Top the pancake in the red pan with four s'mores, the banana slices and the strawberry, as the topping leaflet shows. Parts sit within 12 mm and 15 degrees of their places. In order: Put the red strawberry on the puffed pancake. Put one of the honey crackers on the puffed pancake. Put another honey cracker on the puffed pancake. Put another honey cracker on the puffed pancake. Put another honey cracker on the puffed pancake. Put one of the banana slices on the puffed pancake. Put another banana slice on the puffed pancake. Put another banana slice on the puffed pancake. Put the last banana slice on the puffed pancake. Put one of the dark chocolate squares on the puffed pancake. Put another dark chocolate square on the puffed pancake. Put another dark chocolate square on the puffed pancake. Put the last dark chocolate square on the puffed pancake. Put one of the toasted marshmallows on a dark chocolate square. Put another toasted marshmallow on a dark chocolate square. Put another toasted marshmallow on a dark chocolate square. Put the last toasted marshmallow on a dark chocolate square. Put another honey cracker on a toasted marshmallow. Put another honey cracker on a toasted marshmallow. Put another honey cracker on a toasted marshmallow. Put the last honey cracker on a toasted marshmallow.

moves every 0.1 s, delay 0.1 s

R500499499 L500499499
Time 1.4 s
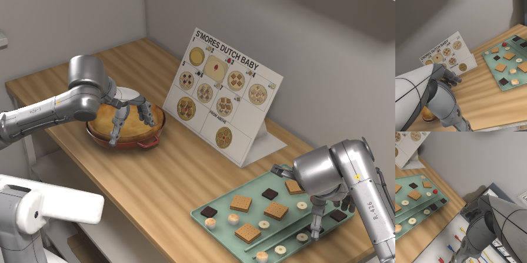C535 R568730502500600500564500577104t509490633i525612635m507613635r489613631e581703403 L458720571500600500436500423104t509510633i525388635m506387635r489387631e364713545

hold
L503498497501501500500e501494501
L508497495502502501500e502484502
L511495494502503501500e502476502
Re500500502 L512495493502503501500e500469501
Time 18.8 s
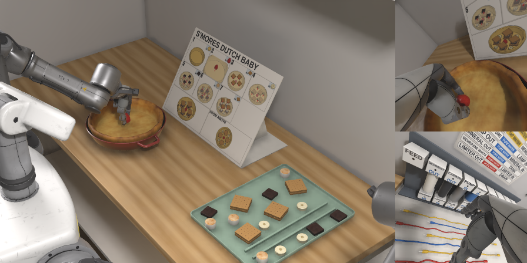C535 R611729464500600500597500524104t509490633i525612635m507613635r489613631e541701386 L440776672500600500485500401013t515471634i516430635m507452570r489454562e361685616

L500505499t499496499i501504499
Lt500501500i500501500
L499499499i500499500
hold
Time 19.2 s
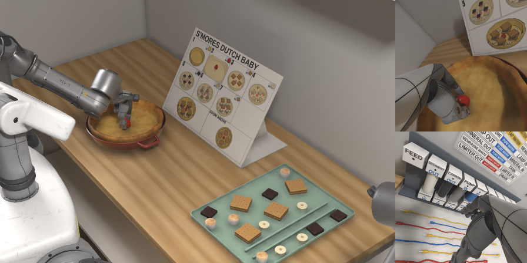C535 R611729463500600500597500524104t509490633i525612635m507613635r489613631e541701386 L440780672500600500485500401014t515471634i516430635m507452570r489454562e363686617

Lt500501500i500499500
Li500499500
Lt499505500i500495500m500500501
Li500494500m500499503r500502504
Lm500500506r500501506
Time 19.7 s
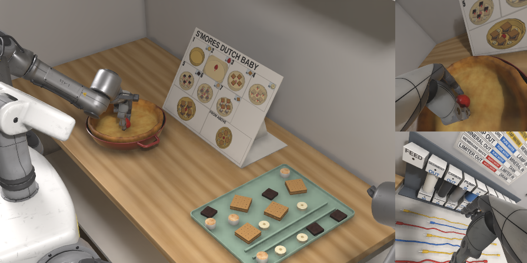C535 R611729463500600500597500524104t509490633i525612635m507613635r489613631e541701386 L440780672500600500485500401019t515474634i516426636m507452570r489454562e362686617

Lt500501500m500500506r500501506
Lm499501505r500501505
Lm499500502
Lm500500502
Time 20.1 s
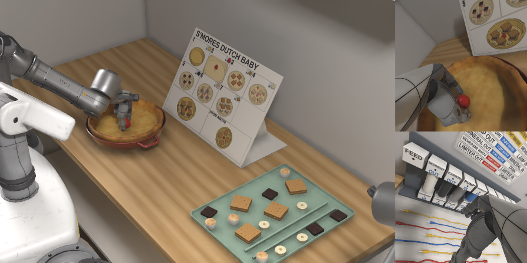C535 R611729463500600500597500524104t509490633i525612635m507613635r489613631e541701386 L440780672500600500485500401024t514477634i516422636m507452577r489456569e362686617

Lm500500502r500500501
hold
L499494499m500500502
L499485499
L504473495
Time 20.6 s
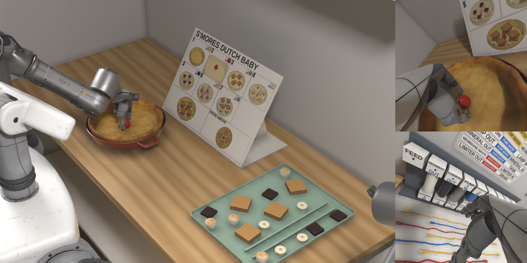C535 R611729464500600500597500524104t509490633i525612635m507613635r489613631e541701386 L440777672500600500485500401024t514477634i516421636m507453580r489456571e362685616

L511464487
L520465477t500501500i500499500
L528474467500501500500
L534485461500502501500t500502500i500498500
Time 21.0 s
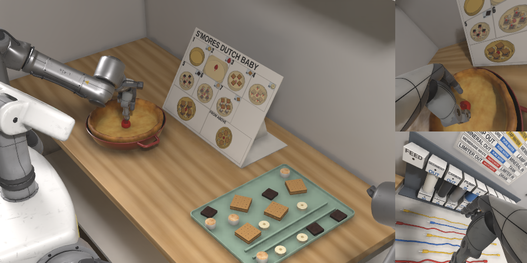C535 R611729463500600500597500524104t509490633i525612635m507613635r489613631e541701386 L446765666501600500485501401025t514478634i516421636m507453580r489456571e361682615

L536494459499502501500
L537498459499503500500t500503500i500497500
L536499459500503500500e531511511
L536499458500503500500t500502500i500498500e535510510
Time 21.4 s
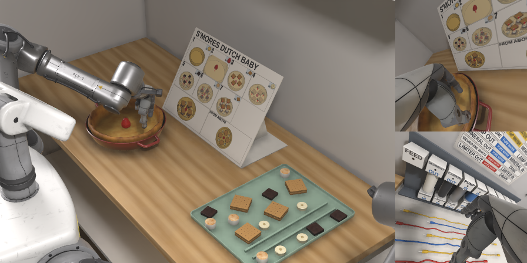C535 R611729464500600500597500524104t509490633i525612635m507613635r489613631e541701386 L462763649500600500481500402028t514480634i516418636m507453581r489456571e369685619

L537499458t500503500i500498500
L536499459499502500500i500498500
L536499459500503500500t500503500i500497500
L535500459500503500500
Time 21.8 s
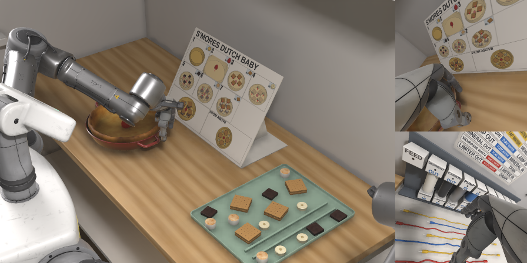C535 R611729463500600500597500524104t509490633i525612635m507613635r489613631e541701386 L478762632500600500478500403033t513483634i516416636m507453581r489456571e383690623

L536499459500503500500t500503500i500497500
L536499459499503500500e550511499
L536500459t500502500i500498500e552509496
L536499459500502500500
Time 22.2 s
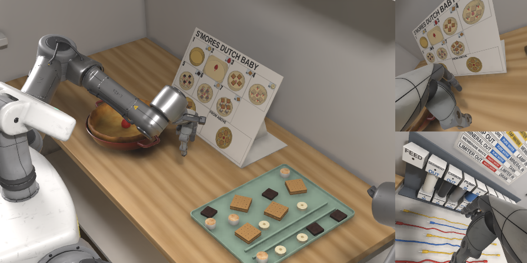C535 R611729463500600500597500524104t509490633i525612635m507613635r489613631e541700386 L494762614500600500474500404037t513486634i516412636m507453581r489456571e402695624

L535499459500503500500t500501500
L535500459500503500500
L536501460500503500500e551510483
L535504460500503500500e550509482
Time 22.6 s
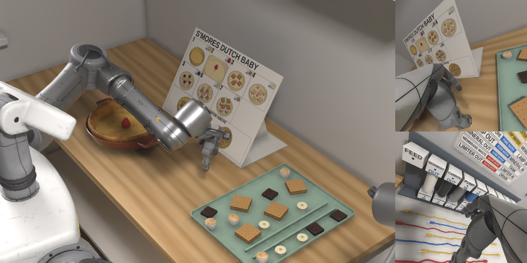C535 R611729463500600500597500524104t509490633i525612635m507613635r489613631e541700386 L510763597500600500470500405038t512487634i516412636m507453581r489456571e424700621

L534508460e547512478
L531514464500501499500e543515477
L525519471500501499500
L516522481
